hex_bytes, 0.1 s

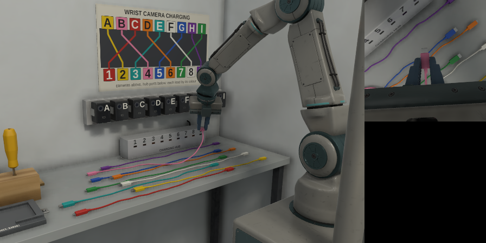R 79 277 1191, -6 90 43, 100 3 7, 15. Camera 401, 0 21 98, 100 -2 0

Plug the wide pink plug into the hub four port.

7F073C86985B7F872DFF5
